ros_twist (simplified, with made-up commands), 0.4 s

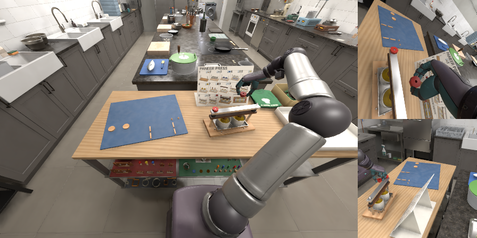R 581 -215 1106, 0 0 -100, 49 87 0, 27, tips 16 26 124, 23 69 125, 7 67 125, -10 43 56, -22 42 51. Base. Head 0 48. Camera 22 153 1511, 67 0 -74, 0 -100 0

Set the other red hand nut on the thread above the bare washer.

twist: {linear: {x: 0.000, y: -0.004, z: -0.001}, angular: {x: 0.01, y: 0.00, z: 0.00}}
gripper: {position: 0.012}
thumb: {thumb_x: 0.000, thumb_y: 0.000, thumb_z: 0.000}
index: {index_x: 0.000, index_y: 0.000, index_z: 0.000}
middle: {middle_x: 0.000, middle_y: 0.000, middle_z: 0.000}
ring: {ring_x: 0.000, ring_y: 0.000, ring_z: 0.000}
little: {little_x: 0.000, little_y: 0.000, little_z: 0.000}
cmd_vel: {linear: {x: 0.003, y: -0.225}, angular: {z: 0.005}}
head: {pan: 0.00, tilt: 0.00}
